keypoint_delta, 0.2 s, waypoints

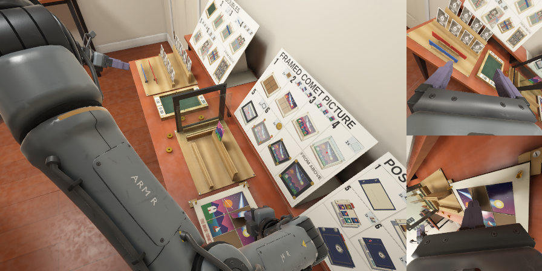R 141 752 279, -22 79 57, 12 60 -79, 0. L -355 635 900, 76 53 37, 60 -34 -73, 94. Base. Camera 807, 0 78 62, 100 1 0

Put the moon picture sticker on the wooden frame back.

R501501500 L500500500 B500500500
